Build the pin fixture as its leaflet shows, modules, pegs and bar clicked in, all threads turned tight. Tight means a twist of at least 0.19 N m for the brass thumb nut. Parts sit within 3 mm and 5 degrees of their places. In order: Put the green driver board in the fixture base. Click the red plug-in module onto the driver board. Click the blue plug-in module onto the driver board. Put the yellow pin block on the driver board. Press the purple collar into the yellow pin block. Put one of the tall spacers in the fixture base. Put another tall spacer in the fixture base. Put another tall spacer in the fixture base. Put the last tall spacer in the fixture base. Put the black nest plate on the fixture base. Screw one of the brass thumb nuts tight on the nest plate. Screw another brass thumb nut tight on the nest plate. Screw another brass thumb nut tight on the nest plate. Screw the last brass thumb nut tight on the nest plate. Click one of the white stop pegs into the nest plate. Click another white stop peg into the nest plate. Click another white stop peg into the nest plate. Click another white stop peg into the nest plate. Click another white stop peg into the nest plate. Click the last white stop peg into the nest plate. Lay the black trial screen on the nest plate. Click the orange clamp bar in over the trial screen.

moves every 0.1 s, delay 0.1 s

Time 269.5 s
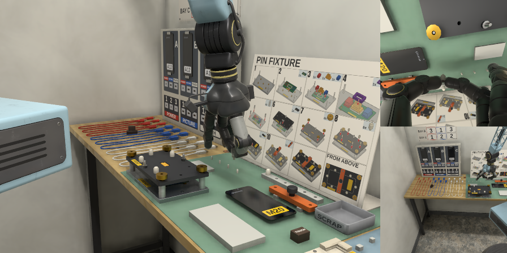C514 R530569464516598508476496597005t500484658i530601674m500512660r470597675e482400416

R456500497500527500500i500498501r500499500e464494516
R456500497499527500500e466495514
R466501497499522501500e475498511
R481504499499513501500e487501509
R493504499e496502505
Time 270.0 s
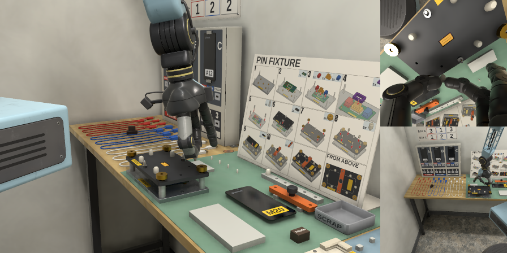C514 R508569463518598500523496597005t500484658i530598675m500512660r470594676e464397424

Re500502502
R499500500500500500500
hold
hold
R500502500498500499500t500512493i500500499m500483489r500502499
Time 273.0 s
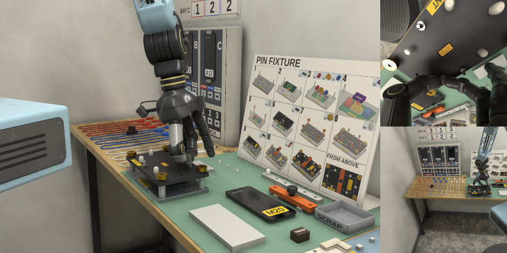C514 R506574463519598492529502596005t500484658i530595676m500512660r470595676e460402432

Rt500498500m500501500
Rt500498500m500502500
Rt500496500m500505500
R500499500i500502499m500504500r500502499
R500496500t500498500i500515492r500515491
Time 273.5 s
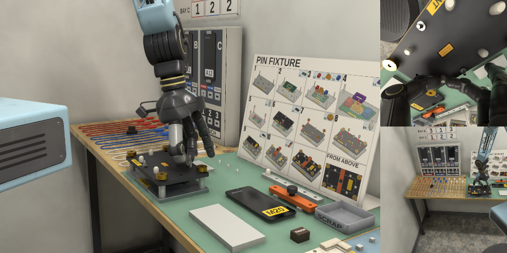C514 R506575463519598492529502596009t500482658i530595676m500514660r470595676e459402432

R500492500i500517491r500517491
R500487500i500516490m500501500r500516490
R502486501500498501500i500515489r500515489
R514491503500492501500i500513490r500511491
R529497506501486500500r500513489
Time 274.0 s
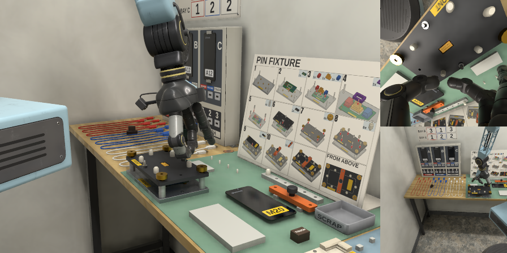C514 R506569463519598493526502596014t500480658i530617663m500517660r470614666e459399428

R538500508501480500500i500505496r500509492
R543500508502477501500r500504496e534505488
R546500508502476501500r500503497e533506488
R545500509502476501500e533508488
R544500509502477501500r500505496e534509487
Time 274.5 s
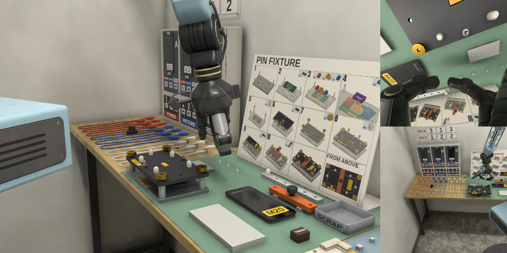C514 R528569467519598502487501599015t500480658i530625657m500518660r470622660e474401423

R544501508502477501500e536511485
R544504508502477501500r500502498e538514485
R543508509502477501500e539518487
R537512508502479501500e536520490
R523515505502485501500e527518493
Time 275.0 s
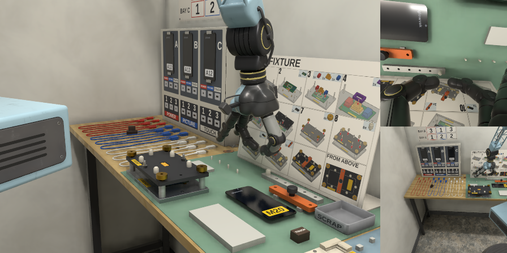C514 R551571472513598511446498584015t500480658i530625657m500518660r470625657e494408416

R509514502501492500500e517512496
Re507505499
R500502500
hold
hold
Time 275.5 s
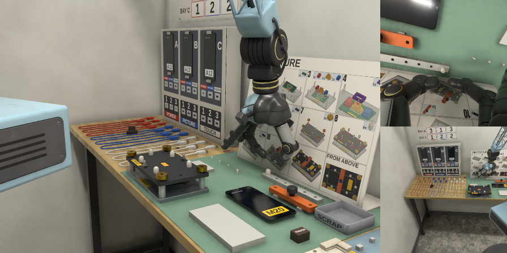C514 R556576473512598513438497578015t500480658i530625657m500518660r470625657e502414414

R499507500
R499514500
R500517500
R500514500
R499510500
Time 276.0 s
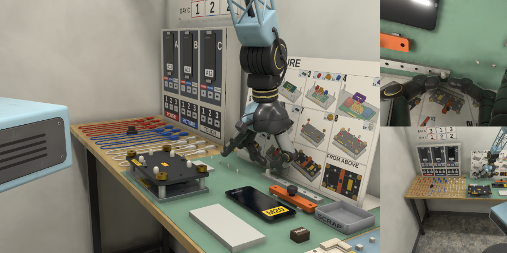C514 R556581473512598513438497578015t500480658i530625657m500518660r470625657e504417416

R500506500
R500502500
hold
R500500500
hold
Rt500502500m500499500
Rt500505500m500495500
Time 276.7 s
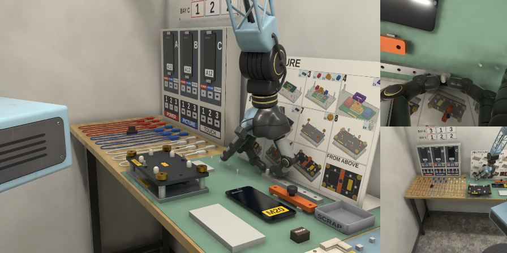C514 R555584473512598513438497578015t500480658i530625657m500518660r470625657e505419417

Rt500505500
Rt500505500m500495500
Rt500504500m500495500
Rt500504500m500495500
Rt500501498i500499501m500496498r500499501
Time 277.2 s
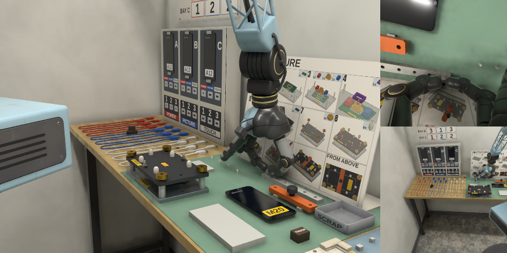C514 R555584473512598513438497578005t500485659i530625657m500513661r470625657e505419417

Rt500502497i500496504m500494496r500494505
R500500500t500505497i500493506m500491495r500493506
R500494500t500506497i500492506r500493506
R499486500t500507497i500493505m500490495r500492506
R499471499500504500500t500507496i500492506r500492506
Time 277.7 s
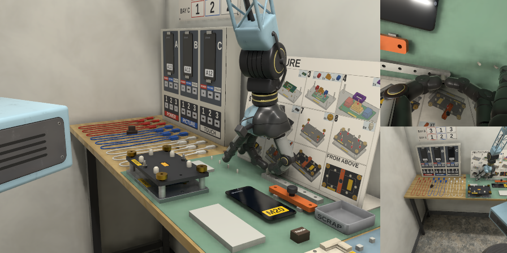C514 R555582473512598513438497578004t500485658i530617664m500512660r470618663e505418417

R497461498500509500500i500492505m500489494r500492506
R489466496500519500500t500508495i500492505m500488493r500492505
R481480492499529500500i500492505m500487493r500494504e457481518
R477490491499534500500i500492505r500496503e455487526
R475494490499534500500i500492505r500495503e457491525
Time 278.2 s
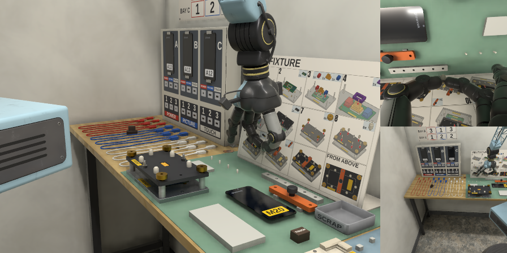C514 R550568471516598509467497594004t500485659i530606671m500512661r470606671e491407417

R475497488499534500500i500494503r500498501e459494525
R475499488499534500500r500501499e460497524
R474499489499535500500i500498501r500499500e460499523
R473499488499537500500i500497501e461501522
R472500487499538500500r500496502e462502521
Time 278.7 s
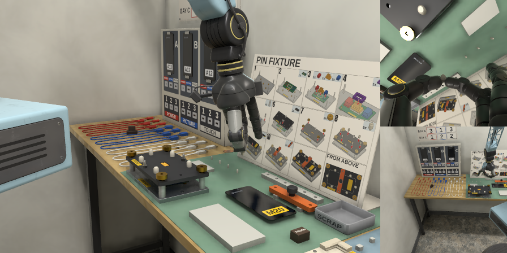C514 R536566464518598498532496595004t500485659i530598675m500512661r470603673e469403429

R472501487499538500500r500496502e464503520
R472501487499538500500e467504518
R472500487499537501500i500499500r500496502e469504515
R472500487499537501500e472505513
R472501487499538500500
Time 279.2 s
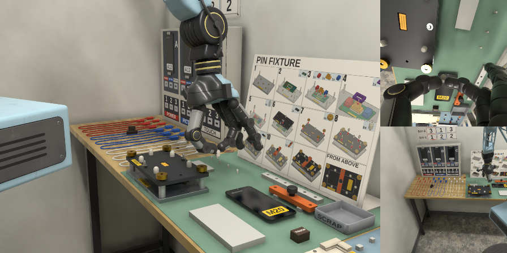C514 R521566457511599487586497551004t500485659i530595676m500512661r470598675e451404438

R473501487499538500500
R473501486499538501500
R473501487499538501500
R473503487500538500500
R477506489500531500500
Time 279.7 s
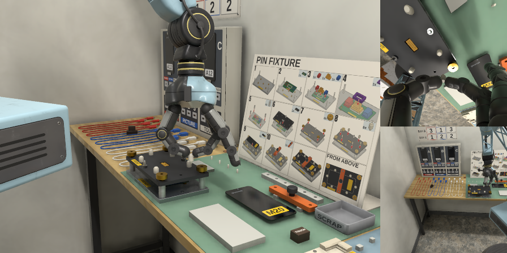C514 R506566450500598483598497481004t500485659i530594676m500512661r470597676e440406442

R488510493500517501500
R498511498
hold
R500501500
hold
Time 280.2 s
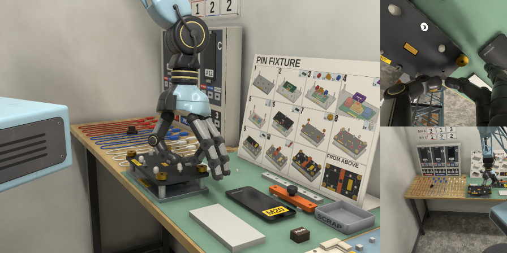C514 R501570448495598483591497459004t500485659i530594676m500512661r470597676e439408444

hold
R501502502499500500500t500510495i500501500m500484491
R502504503498500500500t500514491i500502499m500478485
R502505503t500515490i500501500m500476484
R501504501t500516490r500499500
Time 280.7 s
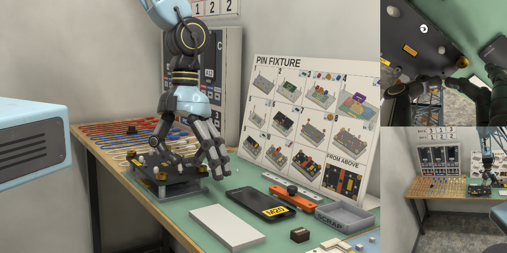C514 R501572449495598482591497460004t500485659i530595676m500512661r470597676e438409446

R500502500
Ri500499501r500499500
hold
hold
R501500500501500502500i500499500r500499500
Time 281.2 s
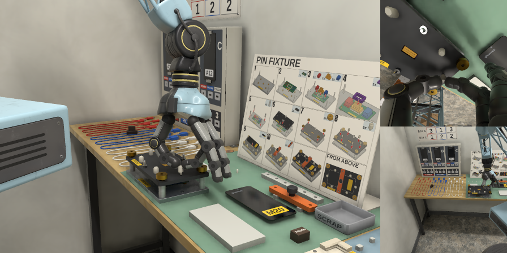C514 R501572449495598482591497460004t500485659i530595676m500512661r470596676e439410447

R501501500502501503500
R501502500
R500504500500500501500
R500505500
R500506500
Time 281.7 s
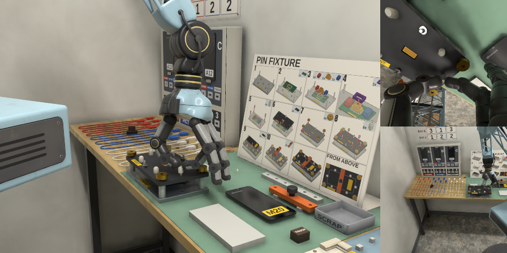C514 R502573449492598483591500459004t500485659i530594676m500512660r470595676e442410446

R500507500
R500508500
R500509500
R500507500
R500507500
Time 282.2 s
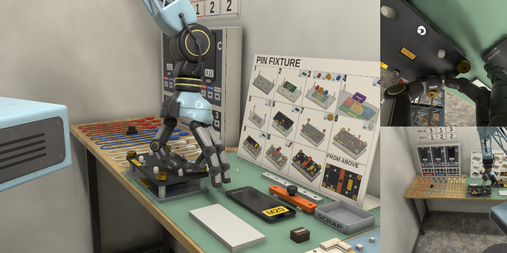C514 R502574449492598483591500459004t500485659i530594676m500512660r470595676e443411447

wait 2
R500503500t500508495m500487493
R500500500t500500501m500499500
R500500500t500499500m500501500
hold
Rt500498500m500502500
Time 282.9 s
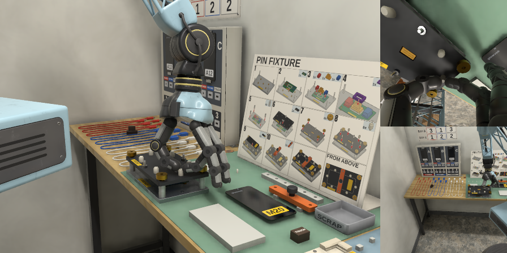C514 R502574449492598483591500459005t500484659i530594676m500512660r470595676e443411447

Rt500498500
Rt500494500i500502499m500505500r500502499
R500499500t500496499i500515492r500514493
R500496500t500498499i500520489r500517491
R500492500i500520488r500520488
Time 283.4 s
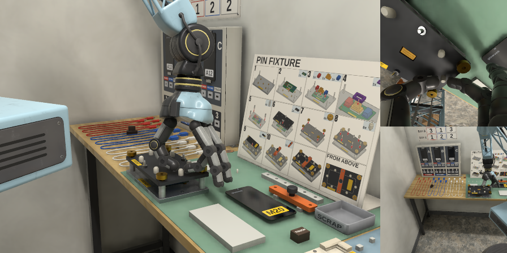C514 R502574449492598483591500459014t500480659i530602673m500517660r470602673e443411447

R500488500i500515489r500517488e492494495
R500485500i500511491r500513490e491493494
R500485499
R500485499i500504496
R500488500i500502498
